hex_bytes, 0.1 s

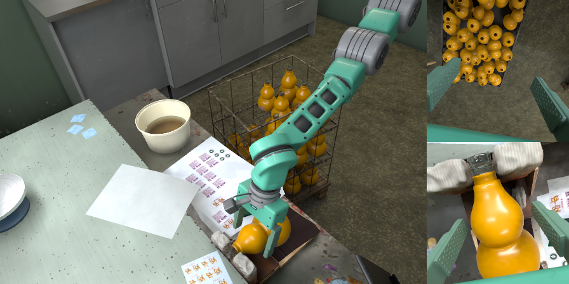R 15 733 437, -21 96 -17, -63 0 77, 94. L 628 638 204, 0 100 0, -59 0 80, 104. Base. Camera 1536, -7 68 73, 99 11 0

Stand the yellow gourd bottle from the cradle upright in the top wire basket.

80080080080080080018A800800800800800800000800800800
